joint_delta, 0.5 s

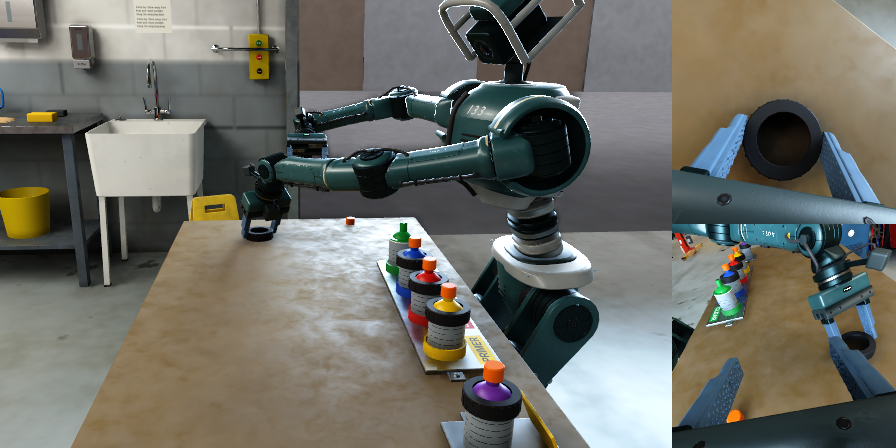R joints 94 73 -108 74 -14 86 -104, 448 -346 166, -1 94 -33, 100 1 1, 82. L joints 75 -19 -80 31 -100 57 -18, 576 -204 21, 20 -46 -87, -90 -43 1, 68. Torso joints 388. Base. Camera 507 1292 490, -8 -95 -29, -100 8 1

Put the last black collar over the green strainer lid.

L512515503531504516508489 B500500500
